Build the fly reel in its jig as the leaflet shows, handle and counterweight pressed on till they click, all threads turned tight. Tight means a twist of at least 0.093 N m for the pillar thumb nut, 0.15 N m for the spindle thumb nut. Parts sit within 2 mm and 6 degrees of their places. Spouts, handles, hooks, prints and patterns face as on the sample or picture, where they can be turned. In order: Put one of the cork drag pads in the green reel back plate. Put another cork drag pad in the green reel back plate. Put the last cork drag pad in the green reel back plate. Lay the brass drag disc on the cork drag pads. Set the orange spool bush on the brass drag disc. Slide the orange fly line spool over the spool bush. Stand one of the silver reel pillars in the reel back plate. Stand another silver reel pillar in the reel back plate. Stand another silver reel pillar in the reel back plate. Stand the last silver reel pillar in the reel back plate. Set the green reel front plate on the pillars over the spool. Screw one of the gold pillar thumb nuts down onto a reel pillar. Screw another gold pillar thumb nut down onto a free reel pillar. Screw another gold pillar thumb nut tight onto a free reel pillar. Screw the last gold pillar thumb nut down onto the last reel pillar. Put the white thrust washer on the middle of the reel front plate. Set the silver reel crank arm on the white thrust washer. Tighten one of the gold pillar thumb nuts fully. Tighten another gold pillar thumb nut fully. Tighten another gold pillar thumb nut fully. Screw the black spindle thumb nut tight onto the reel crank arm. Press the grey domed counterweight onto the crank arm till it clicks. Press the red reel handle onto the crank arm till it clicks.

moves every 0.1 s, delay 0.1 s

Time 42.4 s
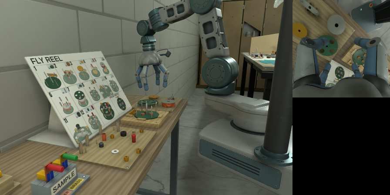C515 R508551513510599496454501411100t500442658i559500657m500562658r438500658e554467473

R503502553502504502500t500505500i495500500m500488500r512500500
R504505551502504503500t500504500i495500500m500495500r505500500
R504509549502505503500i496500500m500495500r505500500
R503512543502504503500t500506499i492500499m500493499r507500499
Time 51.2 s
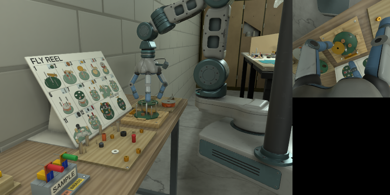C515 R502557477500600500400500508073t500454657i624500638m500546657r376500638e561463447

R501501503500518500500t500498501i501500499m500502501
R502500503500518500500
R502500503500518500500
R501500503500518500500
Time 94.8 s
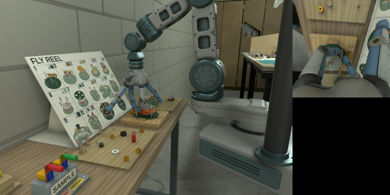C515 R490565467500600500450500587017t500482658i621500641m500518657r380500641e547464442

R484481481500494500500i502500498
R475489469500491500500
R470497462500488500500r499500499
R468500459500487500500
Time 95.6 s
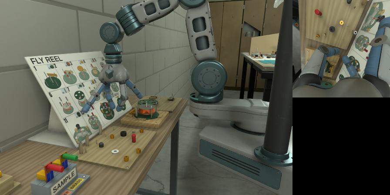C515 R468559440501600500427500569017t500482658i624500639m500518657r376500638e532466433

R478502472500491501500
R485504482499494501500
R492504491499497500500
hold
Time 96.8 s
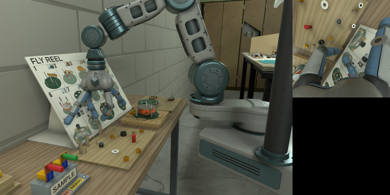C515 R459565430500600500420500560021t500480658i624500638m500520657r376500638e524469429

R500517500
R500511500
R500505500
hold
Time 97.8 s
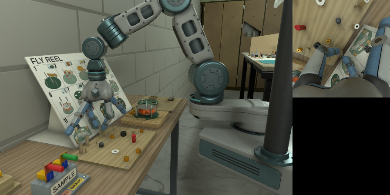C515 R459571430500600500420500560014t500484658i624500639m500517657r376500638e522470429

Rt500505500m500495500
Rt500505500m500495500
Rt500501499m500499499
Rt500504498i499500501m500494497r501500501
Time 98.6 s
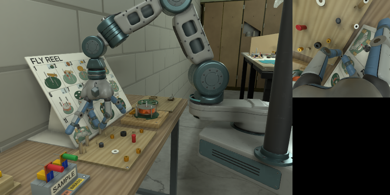C515 R459569430500600500419500559006t500488657i619500642m500513657r380500641e524469430

R518465513500489500500i494500505r505500504
R526469518500484500500i494500505r507500505
R531478522500482499500
R532485523500481499500i499500500r505500504
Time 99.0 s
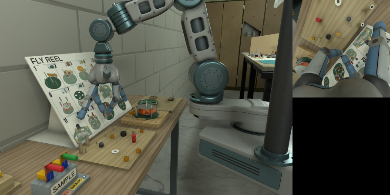C515 R468555436499600500410499544006t500488657i613500647m500513657r385500646e538465433

R531490522500481499500i502500498r505500504
R531494522500481499500r506500504
R531498523500481499500
R531500523500481499500
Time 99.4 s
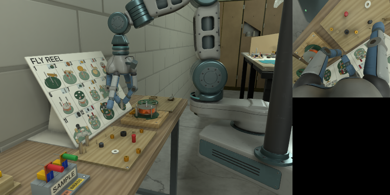C515 R481552445500600500401500517006t500488657i614500647m500513657r391500650e551463438

R531500522500481500500
R531499522500480500500
R531499522500481499500
R531500522500481499500
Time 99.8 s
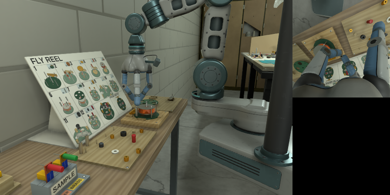C515 R495552454499600500401499488006t500488657i614500646m500513657r393500651e564464442

R526500518501484499500
R520500514501488500500e516502500
R512500508500493500500e509502499
hold
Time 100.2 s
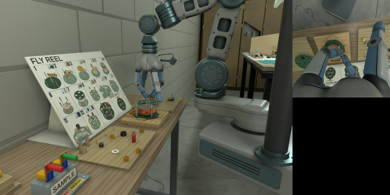C515 R505552461499600500406499467006t500488657i614500646m500513657r393500651e572465443

R501500501500499499500
hold
hold
R499505500
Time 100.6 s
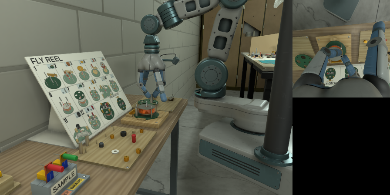C515 R505552462500600500406500465006t500488657i614500646m500513657r393500651e572465443

R499510501
R499511501
R500508501
R500504500
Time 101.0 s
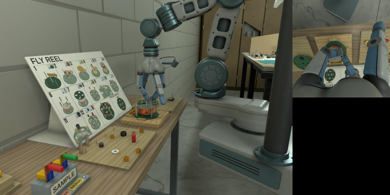C515 R505555462500600500406500465006t500488657i614500646m500513657r393500651e570464444

hold
hold
hold
R500507500
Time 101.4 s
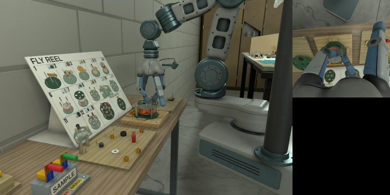C515 R505556462500600500406500465006t500488657i614500646m500513657r393500651e569464444

R501514500
R501520500
R501522500
R501520500
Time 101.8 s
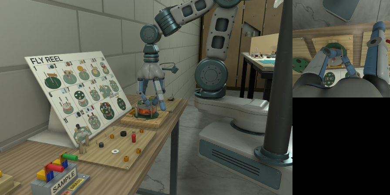C515 R505562462500600500406500465006t500488657i614500646m500513657r393500651e566464445

R500515500
R500508500
hold
hold
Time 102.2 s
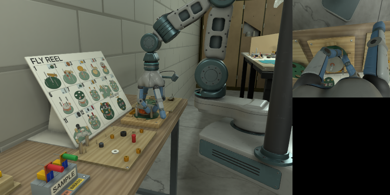C515 R505568462500600500406500465006t500488657i614500646m500513657r393500651e564463446

Rt500503499m500495498
Rt500501499m500498499
Rt500499500m500501500
Rt500497500m500503500
Rt500496500m500504500
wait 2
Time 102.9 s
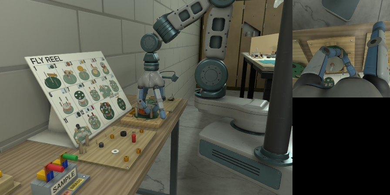C515 R505568462500600500406500465012t500485657i614500646m500516657r393500651e563463446

hold
R501499500
R500494500
R501487500t500499500i501500499r498500499
R506478497i505500496r490500494
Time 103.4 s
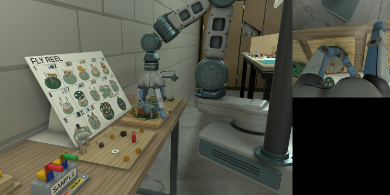C515 R505566462500600500406500465015t500484657i614500646m500517657r393500651e565464445

R513473492500499500500t500499500i506500495r487500491
R522477478500496500500i506500495r488500491
R526485464500492500500i506500495r492500493
R518493452500488500500r494500495
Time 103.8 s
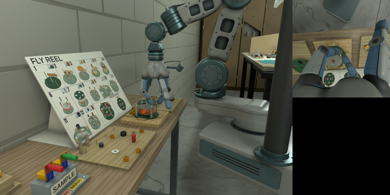C515 R512556455499600500408500462016t500482657i620500642m500517657r381500643e581468442

R505498447500485499500i503500497e509506512
R492501445499484498500e486497513
R483501447499483499500
R475500449499483500500r499500499
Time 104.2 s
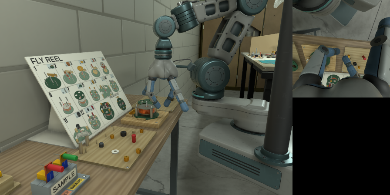C515 R513555434500600501418500443016t500482657i623500639m500517657r377500639e579468445

R469500451499483500500
R465500456499484500500
R461500459499484500500
R458500462500485500500
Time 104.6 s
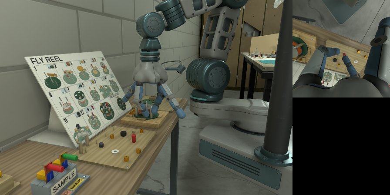C515 R499555414500600500434501425016t500482657i624500639m500517657r376500638e559464436

R456501465500486501500
R453501470499487501500
R450500474499488501500
R447500480499489501500
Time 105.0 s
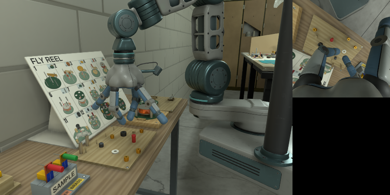C515 R480555400501600500451501413016t500482657i624500639m500517657r376500638e539465425

R447502485500490501500
R448505493500493501500
R453509500500496501500
R468512504500498502500
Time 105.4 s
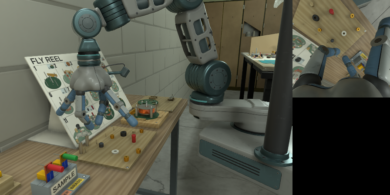C515 R458557395501600500462501407016t500482657i624500639m500517657r376500638e520472418

R485512504
R496507503
R499503502
hold
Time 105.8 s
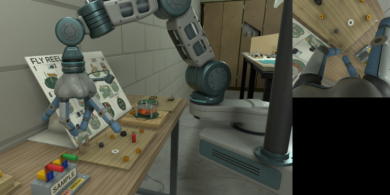C515 R452561396500600500463500407016t500482657i624500639m500517657r376500638e517473417

hold
R500506500t500497500m500503500
R500513500
R500520500
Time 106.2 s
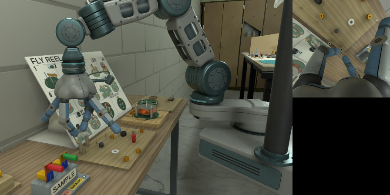C515 R452563396500600500463500407018t500481657i624500639m500519657r376500638e516474417

R501521500
R501517500
R500511500
hold
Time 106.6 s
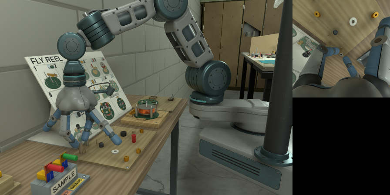C515 R452570396500600500463500407022t500480657i624500639m500520657r376500638e514476417

hold
R500500501
hold
hold
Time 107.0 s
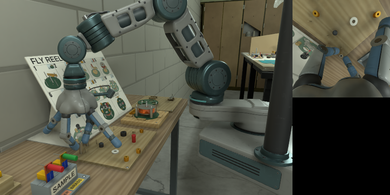C515 R452571396500600500463500407022t500480657i624500639m500520657r376500638e514476417

hold
Rt500505500m500495500
hold
Rt500505500
Rt500505500m500495500
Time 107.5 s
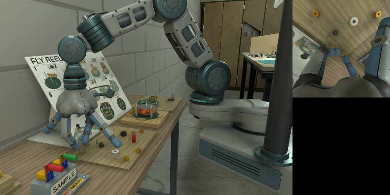C515 R452571396500600500463500407013t500484657i624500639m500516657r376500638e514476417

Rt500505500m500495500
Rt500505500m500495500
Rt500501499m500498499
Rt500504497i498500501m500494496r502500502
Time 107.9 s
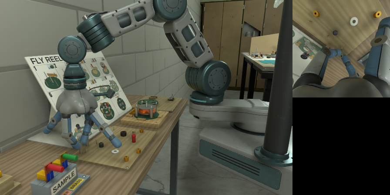C515 R452571396500600500463500407007t500488658i624500639m500514658r376500638e514476417

R500497500i495500504m500493496r505500504
R500492500t500505498i493500506m500493496r507500506
R500481500i493500505m500493497r506500505
R501468500i493500505r507500505
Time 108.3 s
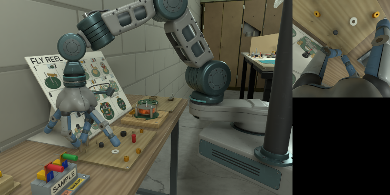C515 R452568396500600500463500407006t500488657i617500644m500513657r382500643e515475417

R503458500i493500505r507500505
R507454500
R516462507500502499500i495500503r507500504
R530477520500506499500i495500503
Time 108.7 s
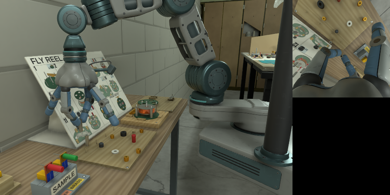C515 R455550397500600500462500407006t500488657i611500648m500513658r389500648e523470419

R537490533500509500500
R536497540500510500500
R533500542500510499500
R530501544500510499500
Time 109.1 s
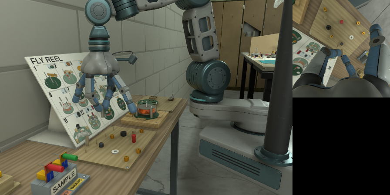C515 R470548412499600500450500414006t500488657i607500650m500513658r393500650e538465430

R529500546500510499500
R528500547500510499500
R526500547500510499500
R524500547500511499500
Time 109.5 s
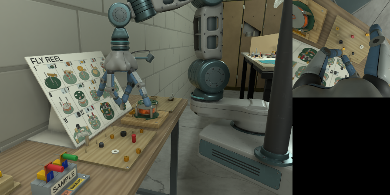C515 R482548432500600500438499422006t500488657i607500650m500513658r393500650e552463439

R523500548500511500500
R522500549500511500500
R520500550501510499500
R518500550501510499500
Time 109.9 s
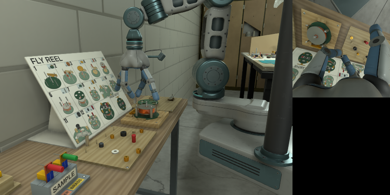C515 R492548452500600500426499433006t500488657i607500650m500513658r393500650e561463445

R515500550500511500500
R513500552500511500500
R507500550501510500500
R498502546501509499500
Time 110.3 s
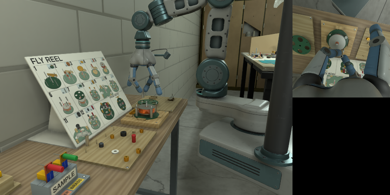C515 R497548474500600499416499445006t500488657i607500650m500513658r393500650e563463450

R494505534501506500500
R495511516
R498511503
R499506499
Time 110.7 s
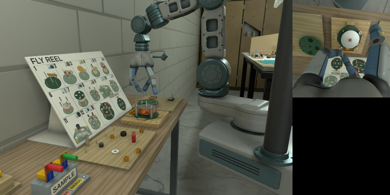C515 R496551483500600500414500450006t500488657i607500650m500513658r393500650e558464454

R500501500500500500500
R500500500
hold
R500503500
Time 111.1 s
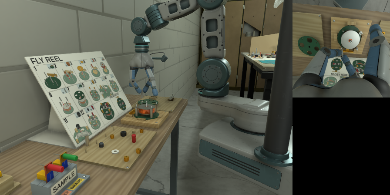C515 R495552483500600500414500450006t500488657i607500650m500513658r393500650e558464454

R500507500
R500510500
R500509500
R500506500
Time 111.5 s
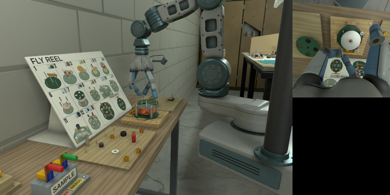C515 R495555483500600500414500450006t500488657i607500650m500513658r393500650e556464455

hold
hold
hold
R500507500
R500514500
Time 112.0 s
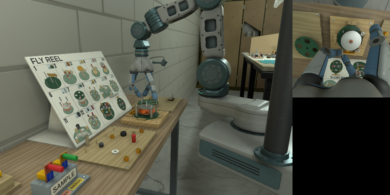C515 R495556483500600500414500450006t500488657i607500650m500513658r393500650e556464455

R500520500
R501522500
R501520500
R500515500
